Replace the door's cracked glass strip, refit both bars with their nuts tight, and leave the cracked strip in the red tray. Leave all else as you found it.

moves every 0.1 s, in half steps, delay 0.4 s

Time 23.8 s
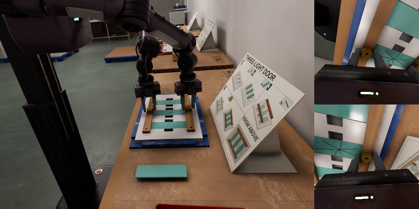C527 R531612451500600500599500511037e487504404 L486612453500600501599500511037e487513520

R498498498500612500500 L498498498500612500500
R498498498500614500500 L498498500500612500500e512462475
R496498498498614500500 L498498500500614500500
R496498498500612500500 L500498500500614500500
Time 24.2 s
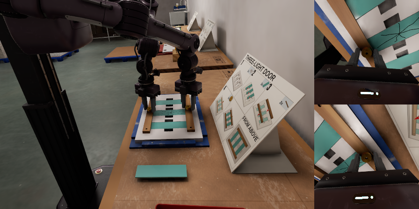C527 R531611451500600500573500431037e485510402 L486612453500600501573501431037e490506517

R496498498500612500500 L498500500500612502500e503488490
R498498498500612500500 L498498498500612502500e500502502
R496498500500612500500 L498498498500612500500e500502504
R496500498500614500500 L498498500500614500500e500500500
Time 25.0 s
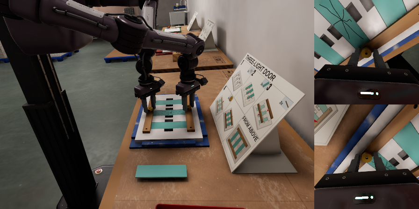C527 R531611451500600500420500440037e482519400 L486612453500600501420501440037e493496510

R496498498500612500500 L498500498500614502500e500500502
R496498498500612500500 L498500500500612500500e501494490
R496498498500606500477 L498498500500606500477
R496498500500566500500 L498498498500566500500
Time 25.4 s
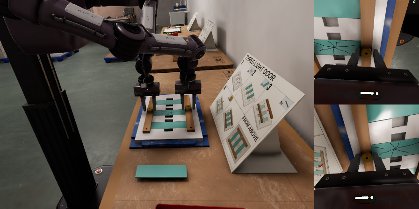C527 R531611451500600500403500522037e480523400 L486612453500600501402500522037e493495510

R498498498500524500500 L498498498500524500500
hold
hold
hold
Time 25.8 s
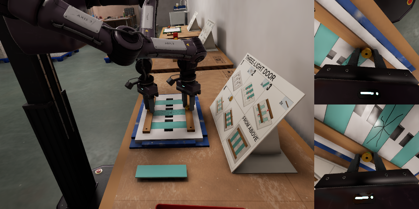C527 R531611451500600500452500588037e478526400 L486612453500600501453500588037e494493508

hold
R498498498500452500500 L500498500500450500500
R498498498500402500500 L500498500500402500500
R498498498500388500500 L500498500500388498500
R498498498500388500500 L498498500500388498500
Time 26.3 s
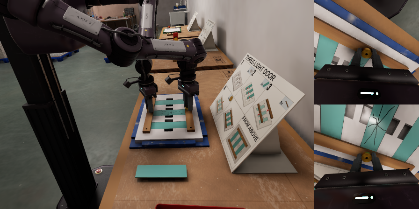C527 R531612451500600500462500592026e477527401 L486612453500600501462499593027e494492507

R498498498500386498500 L498498500500388500500
R498498498500386498500e512476505 L498498500500388500500
R498498498500388500500 L498498500500386498500
R498498498500388498500 L496498500500386498500
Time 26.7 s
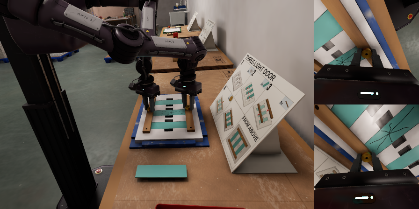C527 R531611451500600500417500556026e479524401 L486612453500600501417500556027e493498511

R498498498500386498500 L496498500500388500500
R498498498500386498500 L496498500500388500500
R498498498500388498500 L496498500500388500500
R498498498500388498500 L496498500500388500500
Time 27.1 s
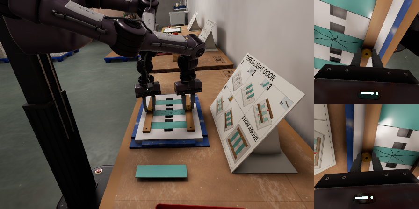C527 R531611451500600500404500473026e481520401 L487612453500600501404500473027e490506517

R498498498500386498500 L494498499500386500500e489524507
R498498498500386498500 L494498499500386500500
R498498498500388498500 L494498499500388500500e494512501
R498498498500388498500 L494498499500388500500e498504498
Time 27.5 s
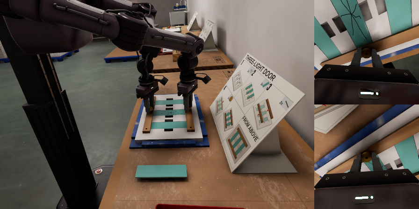C527 R531611451500600500458500409026e483516401 L487612453500600500458500409027e487514521

R498498498500386500500 L496498496500388500500e502498496
R498498500500386500500 L496498496500388500500e500502498
R498498500500386500500 L496498496500386500500e502498496
R498498500500386500500 L496498496500386500500e502498498
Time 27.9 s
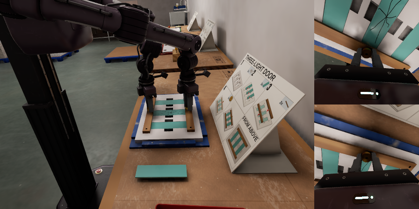C527 R531611451500600500543500410026e485512401 L487612453500600500543500410027e484518522

R498498500500388500500 L496498496500388500500e502498498
R496498500500388500500 L498498496500388500500e500502498
R496498500502388500500 L498498496500388498500e500502498
R496498498502394500511 L498498496500394498511e502500498
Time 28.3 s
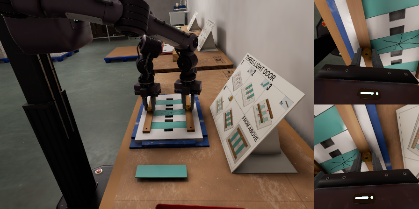C527 R531611451500600499597500475026e486506403 L487612454500600501597500475027e484518522

R496498498500432500500 L498498496500432498500
R496498498500476500500 L500498496500476498500
hold
hold
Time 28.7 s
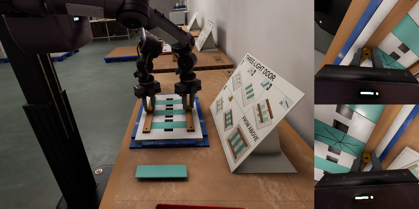C527 R531611451500600500582500557026e487501405 L486612454500600501582500557027e484518522

L498500498500500500500
hold
hold
L498498500
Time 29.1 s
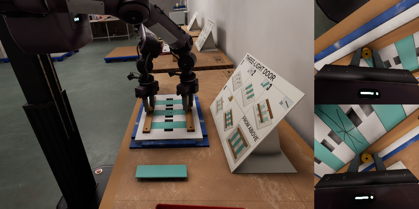C527 R531611451500600500561500580037e488498406 L486612453500600501561499579037e484519522

hold
hold
R498498498500548500500 L498498498500548500500e510482495
R498498498500596500500 L498498498500598500500
R498498498500612500500 L500498498500612500500
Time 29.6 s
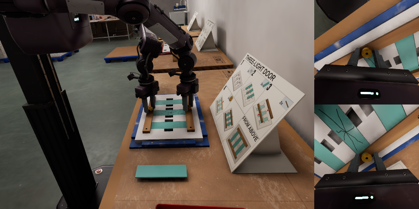C527 R531611451500600500561500579037e488498406 L486612453500600501561500579038e484519522

R498498498500612500500 L498500500500612500500e515470491
R498498498500612500500 L498498500500612500500
R498498498500614500500 L498498500500614500500
R496498496500612500500 L498498498500614500500e516464478
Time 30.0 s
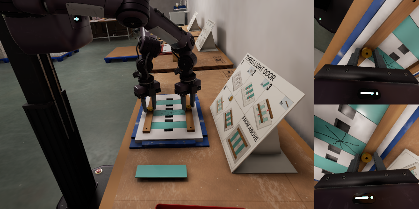C527 R531611451500600500590500543037e487501405 L486612453500600500591500543038e486516521

R496500496498612500500 L498498498500612500500
R498498498500612500500 L498498498500612500500
R496498500500612500500 L498500500500612500500
R496498498500614500500 L498500500500614500500e512462475
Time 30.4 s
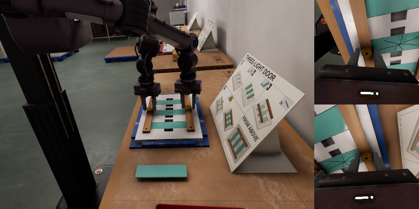C527 R531611451500600500591500458037e486507403 L486612453500600500591500458038e489509519

R496498498500612500500 L498498498500614500500
R498498498500612500500 L498498498500612500500e506474481
R498498496500614500500 L498498500500612500500e503484492
R496498500500614500500 L498498500500614500500e502494496
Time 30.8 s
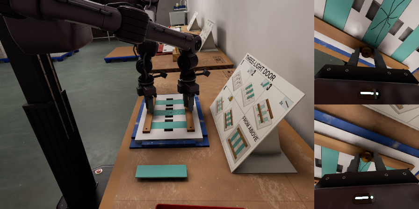C527 R531611451500600500527500404037e485512401 L486612453500600500527500404038e492501514

R496498500498612500500 L498498500500612500500e500502498
R496498500500612500500 L498498500500612500500e500500498
R498498498500612498500 L498498500500612500500e500500498
R496500496500612500500 L498500498500612500500e498508502
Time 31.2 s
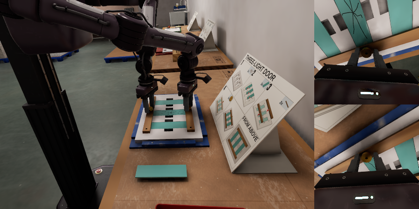C527 R531611451500600500443500418037e483517400 L486612453500600500443500418038e493495510

R496498498500612500500 L500500500500614500500e498506500
R498498500500612500500 L500498500500614500500e500500498
R496498500500614500500 L496498498500614502500e500504500
R496498498500612500500 L496498500500612502500
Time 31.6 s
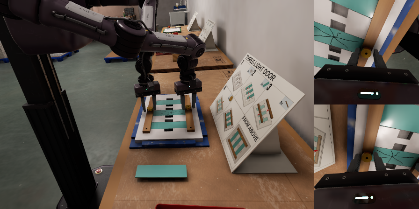C527 R531611451501600500401501490037e481521400 L486612453500600500401500490038e493495510

R498498498500604500477 L498500500500604500477
R498498498500566500500 L498500498500566500500
R496498498500524500500 L498498498500524500500
R498498498 L500498500
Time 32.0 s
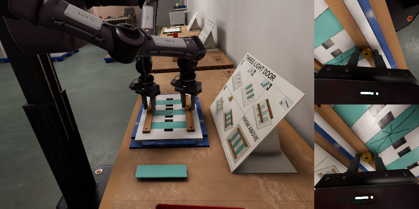C527 R531611451500600500428500570037e479524400 L486612453500600500428499570038e493495510

hold
R498498498
hold
hold
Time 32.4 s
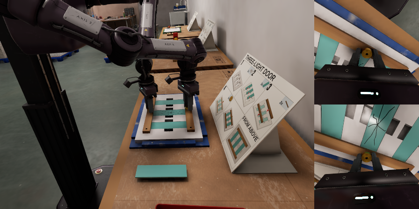C527 R531611451500600500462500592025e478526401 L486612453500600500462500593027e494491507

hold
R498498498500452498500 L500498500500452500500
R498498498500404498500 L500498500500404498500
R498498498500388500500 L498498500500388498500
R498498498500388500500 L498498500500388500500
R498498498500388500500 L498498500500388500500
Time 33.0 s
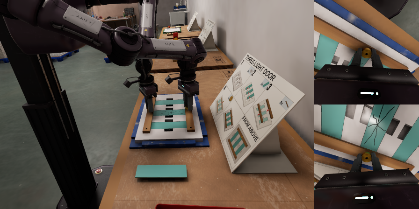C527 R531611451500600500457500590025e478526401 L486612453500600500457500590025e494491507

R498498498500386500500 L498498500502386498500
R498498498500386500500 L498498500502386500500
R498498498500388500500 L496498500500388500500
R498498498500388500500 L496498500500388498500
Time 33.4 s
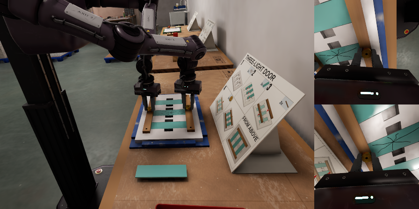C527 R531611451500600500404500527025e480523400 L486612453500600500404500527025e492499513

R498498498500386500500e509474507 L496498500500388500500
R498498498500386498500 L496498500500388500500
R498498498500388498500 L494498499502388500500
R498498498500388500500 L494498499500386500500
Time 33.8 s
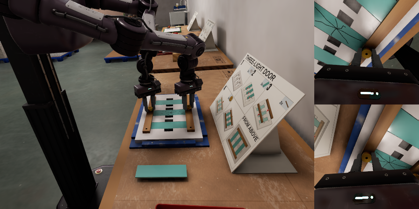C527 R531611451500600500417500444025e482520401 L487612453500600500417500444025e489507518

R498498498500386500500 L494498499500386500500
R498498498500386498500 L494498499500388500500e496508498
R498498498500388498500 L494498497500388500500e502500496
R498498498500388500500 L494498497500388500500e503496494
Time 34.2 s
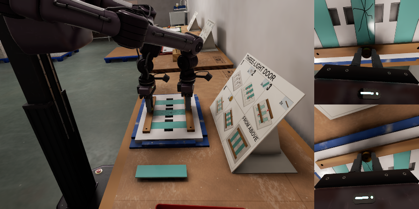C527 R531611451500600500490500401025e484515401 L487611453500600500490500401025e486515521

R498498498500386500500 L496498496500388500500e500502496
R498498500500386500500 L496498496500388500500e502500496
R496498500500388500500 L496498496500388500500e502500496
R496498500502388500500 L496498496500386500500e502498498
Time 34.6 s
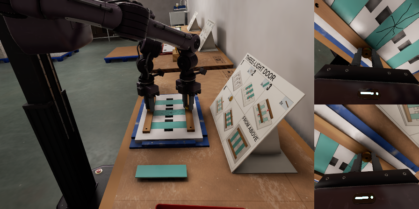C527 R531611451500600500570500428025e485510402 L487611454500600500570500428025e484518522

R496498498500386500500 L498498496500386500500e500502496
R496498498500386500500 L498498496500388500500e502500496
R496498498500394500512 L498498496500394498512e502498496
R496498498500434500500 L498498496500434500500
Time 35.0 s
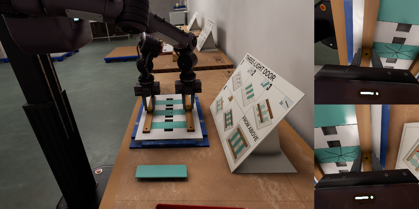C527 R531611451500600500600500507025e487505403 L487611454500600500600500507025e484518522

R496498498500478500500 L500500496500476500500
R496498498500496500500
hold
hold
